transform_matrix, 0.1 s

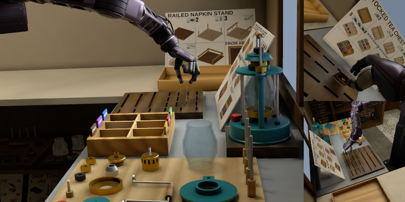R 535 -346 923, -9 -6 -99, 79 -61 -4, 18, tips 13 24 104, 20 55 105, 5 54 105, -8 34 55, -18 33 50. Base. Camera -390 -1686 1263, 49 84 -24, 85 -52 -6
matrix: 0.604 0.792 -0.092 0.535 0.791 -0.610 -0.056 -0.346 -0.101 -0.039 -0.994 0.923; gripper: 0.018; thumb: 0.013 0.024 0.104; index: 0.020 0.055 0.105; middle: 0.005 0.054 0.105; ring: -0.008 0.034 0.055; little: -0.018 0.033 0.050
base: 0.000 0.000 0.000

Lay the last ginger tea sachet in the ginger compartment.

matrix: 0.597 0.797 -0.092 0.535 0.796 -0.603 -0.056 -0.346 -0.100 -0.040 -0.994 0.910; gripper: 0.012; thumb: 0.013 0.029 0.104; index: 0.020 0.050 0.105; middle: 0.005 0.050 0.105; ring: -0.009 0.034 0.055
